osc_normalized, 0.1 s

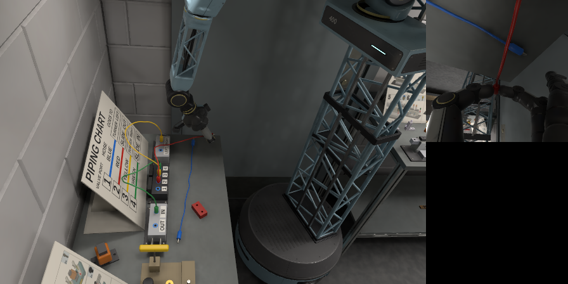R 519 -166 65, -51 0 -86, 3 -100 -1, 7, tips 0 -18 157, 30 105 171, 0 13 160, -30 105 171. Camera 958 721 955, -34 -65 -68, -92 38 9

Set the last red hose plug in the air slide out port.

[0.075, 0.094, 0.063, 0.017, -0.098, 0.042, 1.00, 0.000, 0.010, -0.004, 0.000, 0.000, 0.000, 0.000, -0.008, -0.005, 0.000, -0.006, 0.002]
